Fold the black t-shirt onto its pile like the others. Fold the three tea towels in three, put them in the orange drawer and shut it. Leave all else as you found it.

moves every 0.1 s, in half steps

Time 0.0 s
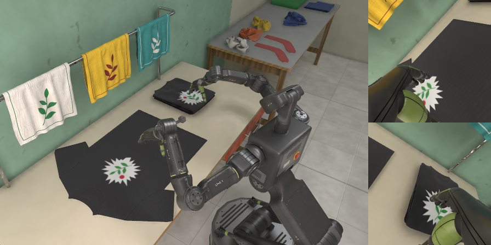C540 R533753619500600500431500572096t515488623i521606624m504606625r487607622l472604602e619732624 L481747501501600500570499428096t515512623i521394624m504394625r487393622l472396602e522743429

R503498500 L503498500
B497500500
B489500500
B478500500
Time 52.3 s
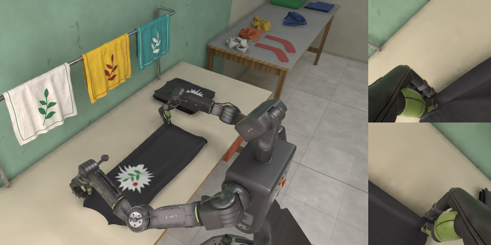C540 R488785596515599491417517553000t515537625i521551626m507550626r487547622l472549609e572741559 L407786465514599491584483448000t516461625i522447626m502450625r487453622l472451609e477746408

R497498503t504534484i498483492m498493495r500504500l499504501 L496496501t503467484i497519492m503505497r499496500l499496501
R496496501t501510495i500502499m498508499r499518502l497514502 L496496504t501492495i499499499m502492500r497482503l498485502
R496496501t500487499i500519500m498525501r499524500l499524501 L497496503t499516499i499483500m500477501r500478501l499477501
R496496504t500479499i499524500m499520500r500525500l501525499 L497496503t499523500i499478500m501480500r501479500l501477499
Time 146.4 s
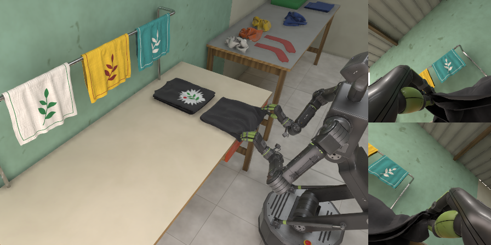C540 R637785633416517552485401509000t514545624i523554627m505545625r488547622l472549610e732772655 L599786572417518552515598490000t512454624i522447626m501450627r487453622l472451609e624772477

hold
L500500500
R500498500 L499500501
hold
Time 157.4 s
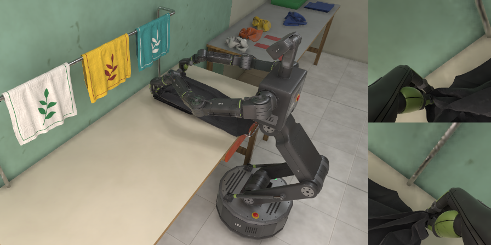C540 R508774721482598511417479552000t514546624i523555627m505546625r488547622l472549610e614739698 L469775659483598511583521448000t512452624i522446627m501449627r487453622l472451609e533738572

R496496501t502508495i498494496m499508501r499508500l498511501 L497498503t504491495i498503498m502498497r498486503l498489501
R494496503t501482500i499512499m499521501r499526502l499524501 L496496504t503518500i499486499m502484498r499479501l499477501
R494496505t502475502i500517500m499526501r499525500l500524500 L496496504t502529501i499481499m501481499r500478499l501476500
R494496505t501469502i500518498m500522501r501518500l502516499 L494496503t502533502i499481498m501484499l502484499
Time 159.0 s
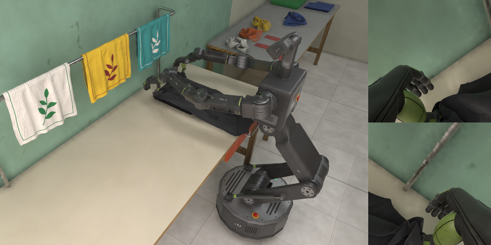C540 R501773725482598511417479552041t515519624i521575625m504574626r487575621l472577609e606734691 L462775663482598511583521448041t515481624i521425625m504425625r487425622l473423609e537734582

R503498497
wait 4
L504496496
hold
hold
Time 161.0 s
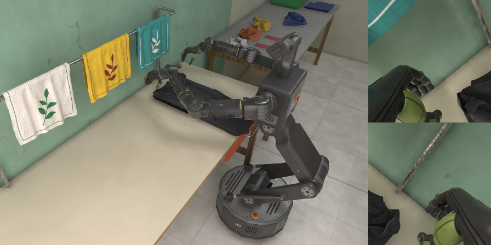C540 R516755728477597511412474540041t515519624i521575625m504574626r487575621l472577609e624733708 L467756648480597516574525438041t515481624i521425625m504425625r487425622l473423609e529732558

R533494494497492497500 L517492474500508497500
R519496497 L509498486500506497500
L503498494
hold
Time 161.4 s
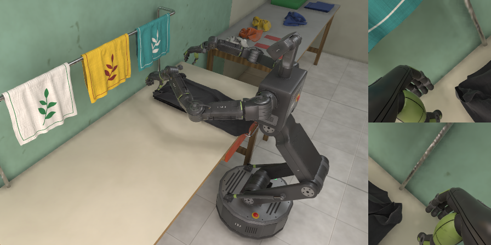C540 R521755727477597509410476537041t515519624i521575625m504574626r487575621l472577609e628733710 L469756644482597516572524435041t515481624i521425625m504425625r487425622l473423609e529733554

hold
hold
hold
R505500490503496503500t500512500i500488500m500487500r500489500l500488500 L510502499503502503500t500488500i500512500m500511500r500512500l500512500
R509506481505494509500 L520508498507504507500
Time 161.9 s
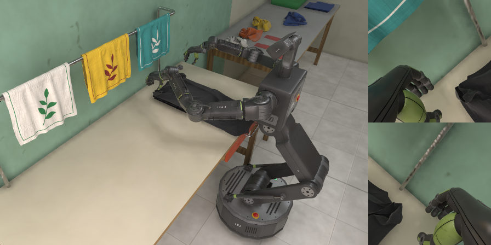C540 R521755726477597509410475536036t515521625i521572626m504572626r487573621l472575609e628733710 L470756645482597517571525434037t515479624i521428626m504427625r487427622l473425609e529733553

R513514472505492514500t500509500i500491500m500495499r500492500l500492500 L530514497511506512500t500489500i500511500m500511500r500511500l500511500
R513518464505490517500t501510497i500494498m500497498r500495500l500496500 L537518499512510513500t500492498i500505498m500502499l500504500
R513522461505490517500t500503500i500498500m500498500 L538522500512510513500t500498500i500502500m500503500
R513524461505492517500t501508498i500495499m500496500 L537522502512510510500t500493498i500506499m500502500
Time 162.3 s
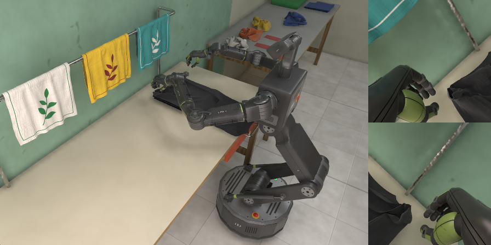C540 R523759719465593511412463528013t516534623i521561625m504563625r487563621l472565609e636740712 L476760645474593527564537433014t516467623i521439625m504437625r487438622l473436609e530740545

R510526461505492514500t501516494i500490497m500494498 L535524503511510509500t502482494i499511497m500506499
R506526462502492511500t500498500i500501500m500499500 L534526504511508509500t500497500i500502500m500501500
R504526466501494510500t499493502 L531530507508506506500t499507502i500495501
R502530466501494507500i500506502m500503501 L527532508504506504500m500498501
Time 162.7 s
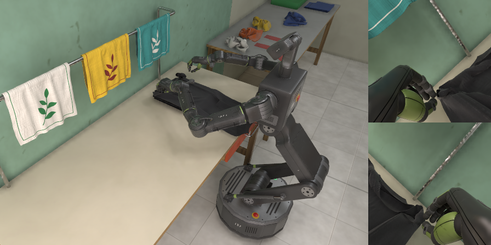C540 R524765711455589512414454522008t516537623i521559624m504560625r487562621l472564609e641748711 L483766646470589535557546432005t516461623i521443625m504440625r487438622l473436609e533747540

R499530469501494504500 L525530510504504504500
R499532469501496504500e500520492 L524532508504504502500
R498534472501496504500 L521532511504504502500
R497532473 L518532511
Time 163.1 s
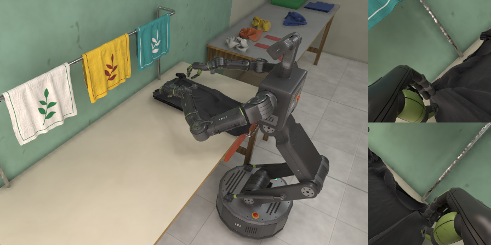C540 R523772705452587511415451519014t515533624i521562625m504562625r487562621l472564609e642752710 L488773649470587539554549432014t515468624i521439625m504439625r487438622l473436609e535753539

R495528477 L515528508501502501500
R495518486 L510518508
R493508495 L501508507
R489502499 L494502508e495492513
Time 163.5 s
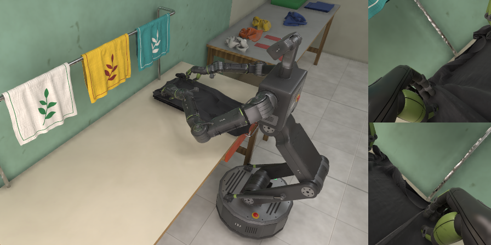C540 R522777702452587511415450518014t514533624i521562625m504562625r487562621l472564609e640756708 L490778651469586540553550432014t515468624i521439625m504439625r487438622l473436609e536756541

R480502505 L485500513
R474502507t501499501 L482498519
R473502509 L481500520
R473502509 L479500519
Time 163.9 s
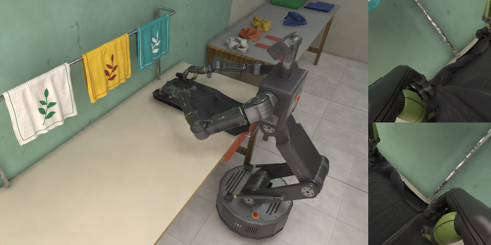C540 R516777703452587510415451518014t515533624i521562625m504562625r487562621l472564609e636754706 L486778655469587540553550432014t515468624i521439625m504439625r487438622l473436609e535754545

R471504510 L481500520t500499501
R470504509 L481500520
R473506509t500498500 L481502520
R473506509 L478502520
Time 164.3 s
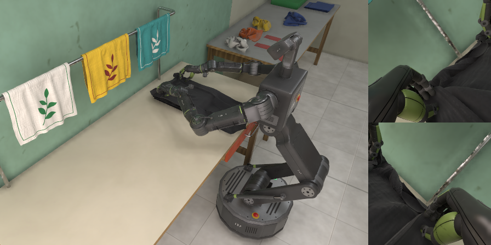C540 R510777705452587510415451518014t516533624i521562625m504562625r487562621l472564609e630753704 L482778659469587539553550432013t515467625i521439625m504439625r487438622l473436609e535752551

R471506507 L479502522
R470506509t499498501 L479502522t500501500
R470508509t499498501 L481504520
R471508510501500501500 L481504520
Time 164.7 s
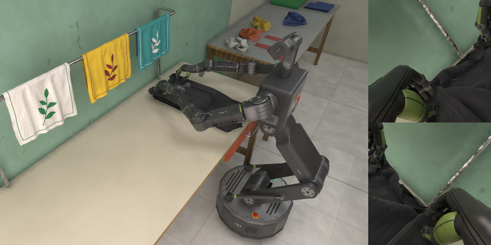C540 R504777706452587510415451518014t515533624i521562625m504562625r487562621l472564609e624751701 L477778664469587539553550432013t515467625i521439625m504439625r487438622l473436609e534750558

R471510507t499497501 L481506520
R471512507500500500500 L479506522
R470512509 L479506522t500502499
R470514509t500496501 L479508522
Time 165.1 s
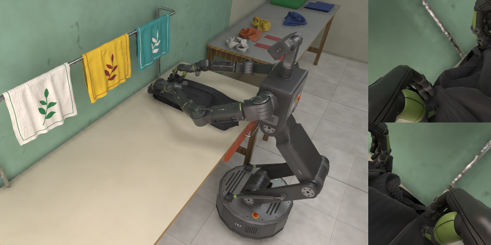C540 R498777708451587510415450518013t514534624i521562625m504562625r487562621l472564609e618748698 L473778668469587540553550432013t515467624i521439625m504439625r487438622l473436609e534747564

R470514509 L479510522
R470516509 L479510522t499502501
R470518509t501495501 L479510522t500500501i500501500m500501500r500506500l500506500
R470520509 L479512522t500494499i500504499m500503499
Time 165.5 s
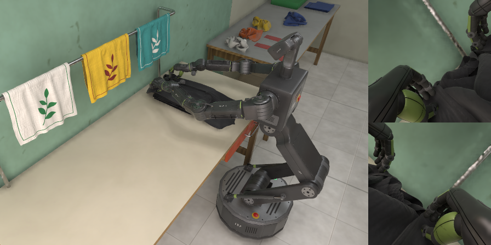C540 R492777709451587510415450518013t514534624i521562625m504562625r487562621l472564609e611745693 L469779673469586540553550432012t515466623i521439625m504439625r487439622l472437609e535744573

R474520507t501494501 L482512519t501488496i500507498m500504498
R481518506 L487510512t501492498r500503499l500502500
R493506507 L491494505t500499500i500501500m500501500l500501500
R501492507500502500500t500493502 L496474498500498500500t499504502l500501500
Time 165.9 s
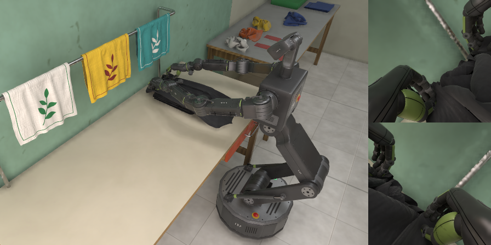C540 R488777710451587510415450518014t516533624i521562625m504562625r487562621l472564609e606742689 L466779676469587539553550432000t516457621i521444624m504443624r487445621l472442609e537742578

R508472512500504500500t499500500i500498499r500495500l500495500e512486516 L496456490500496500500t499505502i500498501r500501500l500502500
R515452513500506500500t499507498i500496499m500499500 L499444484500496500500t499505502r500501500
R523440517501506501500t500512496i500495498m500497499r500495500l501495500 L500440476500496500500t499507502i500495501m500496501r500493500l500493500
R530444518500506500500t500500501i500501501m500500501r500503500l501503500 L500444470500494500500l500493500e484478468
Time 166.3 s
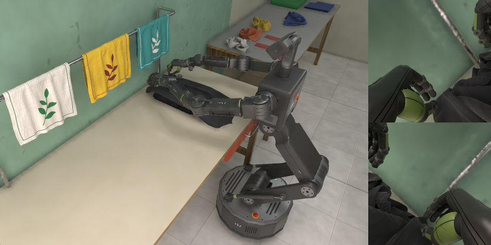C540 R490769714452587512416450521008t516537623i521558624m504561625r487557622l472559609e610739695 L464769673468587538555550433007t515464624i521442625m504442625r487444621l472443609e534738573

R536452521500506497500i500503501 L502454466499494499500t500504501l500493500
R541460522499504496500t499494502m500501501 L503462462497494497500
R547468522497504494500l500502500 L508470458496494496500l500499500
R551472521499506493500 L511472455493494495500
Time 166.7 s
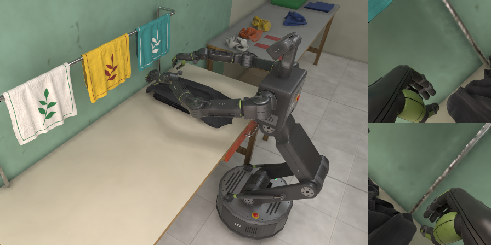C540 R498760719455588513415453525013t515533625i521561625m504561626r487561622l473563609e617736702 L464761664468588535560547435014t515467625i521439625m504439625r487438621l472436609e530735564

R542480516497504494500 L509478462
R522490507 L505488482497498497500
hold
L503500500
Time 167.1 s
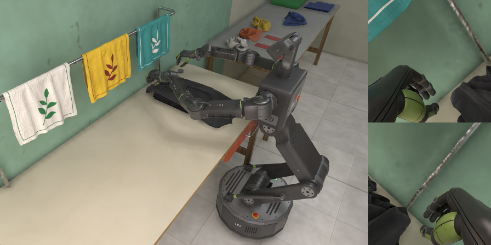C540 R504758721457590513415456527014t515533624i521561625m504561626r487561622l473564609e621735705 L466759660469590532562544435014t515468625i521439625m504439625r487438621l472436609e530734560

hold
hold
hold
B495500500
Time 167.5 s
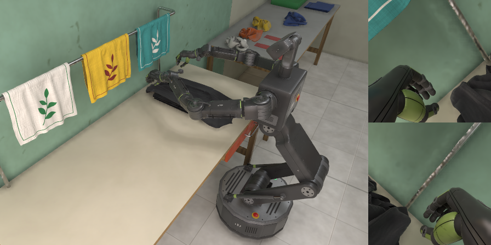C540 R504758721458590513415456527014t515533624i521561625m504561626r487561622l473564609e621735705 L466759659469590532562544435014t515468625i521439625m504439625r487438621l472436609e530734560

B483500500
B468501501
B455501501
B447501501
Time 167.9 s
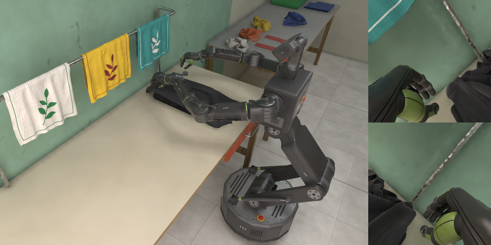C540 R514758714458590513414456527014t515533624i521561625m504561626r487562622l473564609e632735699 L475759653470590532562544435014t515468625i521439625m504438625r487438621l472436609e540734552

B442502501
B444502501
B450501501
B461501501
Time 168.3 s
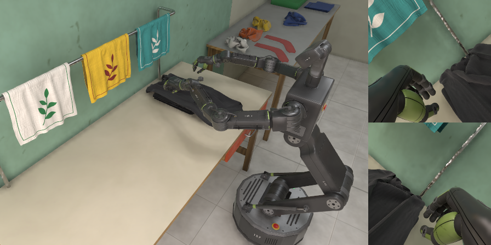C540 R534757699457589513415455526014t515533624i521561625m504561626r487562622l473564609e651735685 L497758638469590532562544436014t515468625i521439625m504438625r487438621l472436609e560734539

B473501501
B488500500
hold
hold
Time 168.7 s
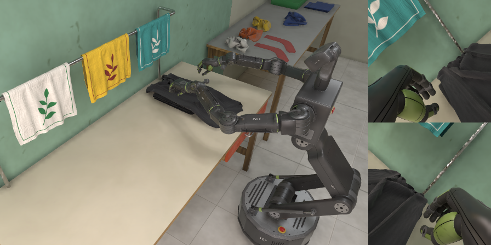C540 R540758695457590513414455527014t515533624i521561625m504561626r487562622l473564609e657735680 L502759634469590532562544436014t515468625i521439625m504438625r487438621l472436609e567734535

hold
hold
hold
hold
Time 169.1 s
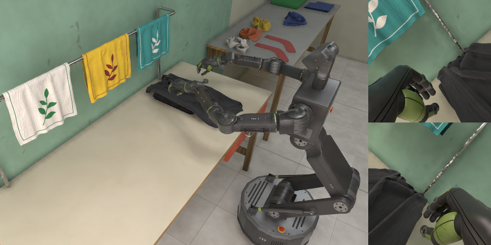C540 R540758696457590512414456527014t515533624i521561625m504561626r487562622l473564609e657735681 L502759634469590532562544436014t515468625i521439625m504438625r487438621l472436609e566734535

hold
hold
hold
R516496488500504497500t500497500i500503500m500503500r500503500l500503500 L517496492499496499500t500503500i500497500m500497500r500497500l500497500
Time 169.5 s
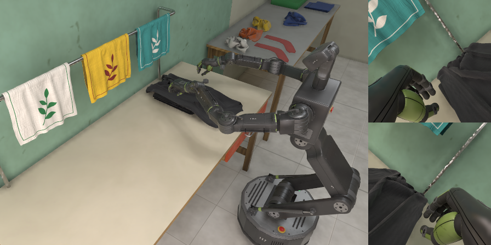C540 R540758696458590512414456527014t515533624i521561625m504561626r487562622l473564609e657735681 L502759634469590532562544435014t515468625i521439625m504438625r487438621l472436609e566734535

R531496475497510494500t500490500i500510500m500510500r500510500l500509500 L536496483496492496500t500510500i500490500m500490500r500490500l500490500
R547498460496514490500l500509500 L556498476493486493500
R557500450496518487500 L568500471491482490500
R563500448495520486500 L574504468489484488500
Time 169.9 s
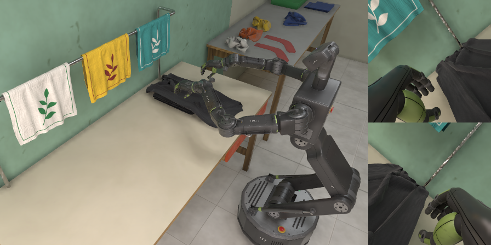C540 R549758688465593514415462536032t515523624i521570625m504571626r487571622l473573609e662737684 L513759629471593525571538440033t515477625i521429625m504429625r487429621l472426609e566736530

R563504450495518486500 L572506466489484488500
R562508449492514485500e512498508 L571508468489486488500e499496484
R562508449492514485500e512496508 L571510468491488487500
R562510449492510485500 L572512466489490485500
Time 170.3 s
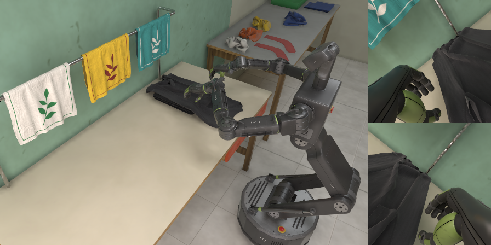C540 R563760677476596513417473548034t515523624i521571625m504571626r487571622l473573609e666737686 L528761622477596515580527446034t515477625i521429625m504429625r487428621l472426609e566736525

R562514449491508484500 L571516465489492485500
R562516452491504484500 L569518466491496484500
R562522452491500484500 L569524466491500484500
R556532454492500485500 L564532466491500487500e502508482
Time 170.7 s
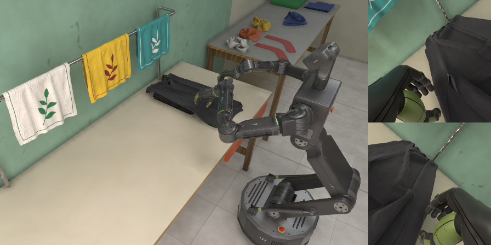C540 R577765666487599508416485553034t515523624i521571625m504571626r487571622l473573609e669740687 L544766614487599508584515448034t515477625i521429625m504429625r487428621l472426609e566738521

R553538457492500485500 L561540469491500487500e504512483
R550546460492500485500 L555546471491500487500e505518485
R547548462492500488500 L551550473492500488500e506520486
R537540469495500491500 L542542478495500491500
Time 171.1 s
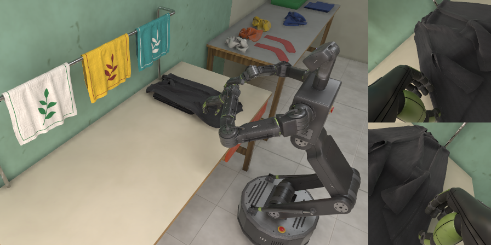C540 R588775657497600502415496553034t515523624i521571625m504571626r487571622l473573609e672744687 L556776608497600502585504447034t515477625i521429625m504429625r487428621l472426609e568741518

R525528480496500493500 L529528484496500493500
R515518489 L516520491
R506514497 L506514497
R501514499 L503514500
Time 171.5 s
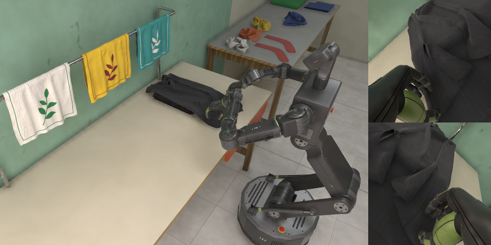C540 R591780655500600500415500553034t515523624i521571625m504571626r487571622l473573609e674746686 L560781605500600500585500447034t515477625i521429625m504429625r487428621l472426609e568744516

R503518497e503502500 L501518499
R503520497 L503520497
R503518500 L503520497
R503520497 L503520497
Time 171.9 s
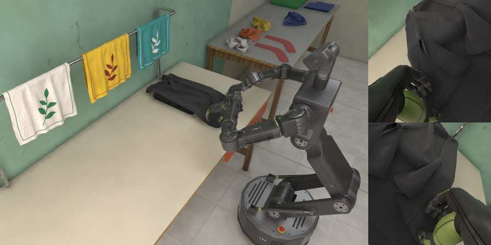C540 R592785655500600500415500553034t515523624i521571625m504571626r487571622l473573609e675748686 L561786605500600500585500447034t515477625i521429625m504429625r487428621l472426609e569746516

R503520497 L501518499
R503516497 L501514499
R501508499 L503510500
R501504499
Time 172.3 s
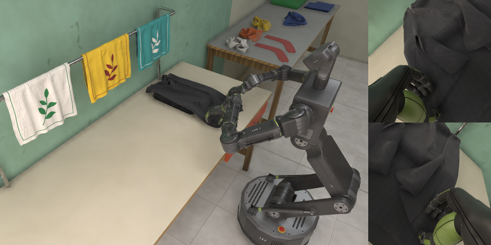C540 R592788654500600500415500553033t515523624i521571625m504571626r487571622l473573609e675749686 L561789605500600500585500447034t515477625i521429625m504429625r487428621l472426609e570748515

hold
hold
Rm501501500 L501502499 B497500500
Rt500499500 B487500500
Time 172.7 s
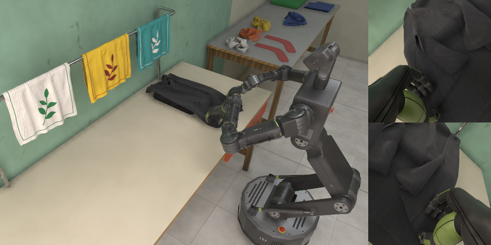C540 R592788654500600500415499553034t515523624i521571625m504571625r487571622l473573609e676749686 L561790605499600500585501447034t515477625i521428625m504428625r487428621l472426609e570748515

B472500500
B457500500
B448500500
B444500500
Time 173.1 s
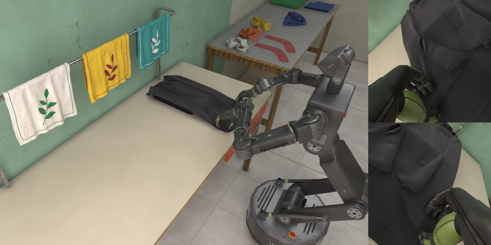C540 R610788643499600501415499553035t515522624i521572625m505573626r487572622l473573609e690749677 L578789594499600501585501447035t515477625i521428625m504428625r487428621l472426609e585748506

Rm499499499 Li501502501 B446500500
B452501500
R497502503 Lm500502500 B464501500
Rm500498500 Li500502499 B478500499
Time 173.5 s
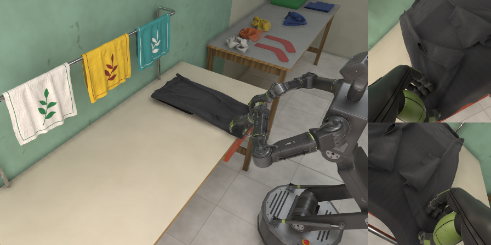C540 R626788633499600501415499553035t515522624i521571625m504572625r487572622l473573609e708750665 L595789583499600501585501447034t515478625i522428626m504429625r487428621l472426609e602748495

hold
Ri500500501
hold
Rm500501501 Lm500498501
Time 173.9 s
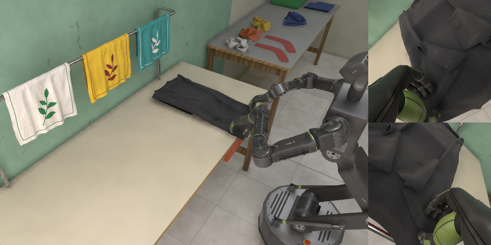C540 R626788633500600500415500553032t515522624i521569625m504569624r487572622l473573609e710749664 L595790584500600500585500447031t515478625i521432625m504432625r487428621l472426609e604748494

Li499497500
Ri501503500m500502501 Li499497501m500497502
Ri501503500 Li499497501m500497501
Lm500497501
hold
Rm500502501 Li500498500
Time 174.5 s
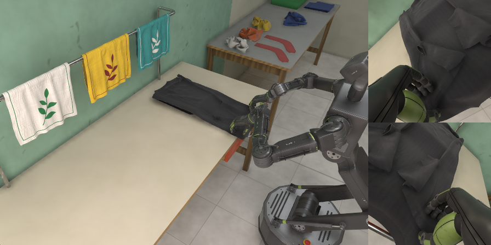C540 R626788633500600500415499553034t515522624i521571626m504571625r487572622l473573609e710749664 L595789584499600500585501447033t515478625i520429625m504429625r487428621l472426609e604748494

R501498499i500503500 L501498499500500500500m500497501
Li501498500
Li501498500
Ri499501500m500501500 Lm500497500
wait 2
Rm500501500
Ri500499500 Li500500501m500499500
R500494500t500496500i500504500m500506500r500504500l500505500 L500494500t500504500i500496500m500495500r500496500l500496500
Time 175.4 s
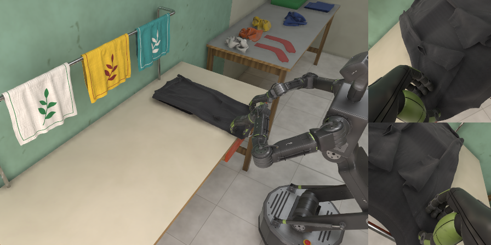C540 R626788633500600500415500553035t515522624i521573625m504572625r487572622l473573609e710749664 L595789584499600500585501447035t515478625i521427625m504427625r487428621l472426609e604748494

R500478500 L500478500i500495500
R499458501m500506500 L499458501
R496438504500498500500i500501500m500501500 L498438504i500499500m500501500
R491428505501492499500i500499500m500498500 L493428507499506501500i500501500
